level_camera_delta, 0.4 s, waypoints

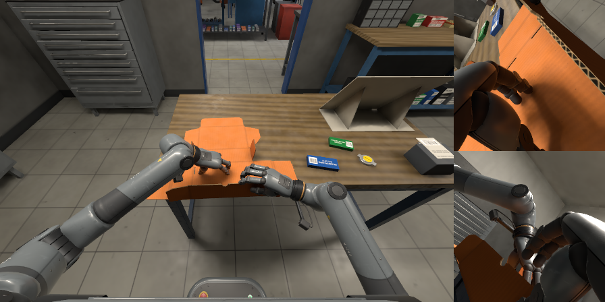R 70 503 294, -75 60 29, -56 -80 21, 49, tips 10 10 123, 26 75 125, 6 75 124, -15 75 121. L -52 574 398, 2 97 25, -100 4 -8, 90, tips 15 7 123, 29 -101 125, 6 -98 125, -13 -41 60. Base. Head 0 49. Camera 1391, 0 75 66, 100 0 0

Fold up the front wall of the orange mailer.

R547491460495492484493t507508500i500500500m500500500r500500500 L499517499498501502485t502495502i500504501m500500500r500500500 B500500500
